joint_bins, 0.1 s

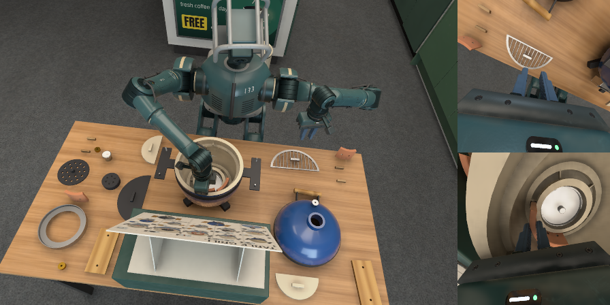R joints 123 17 -124 89 -54 68 -35, 482 -63 892, 0 7 -100, -100 0 0, 12. L joints 139 80 -99 133 -56 111 -106, 256 303 1001, 2 0 -100, 25 -97 0, 24. Torso joints 257. Base. Camera 963 19 1879, -56 -1 -83, -10 99 5

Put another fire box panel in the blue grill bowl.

128 127 128 127 128 128 128 0 128 128 128 128 128 128 128 57 128 128 128 128
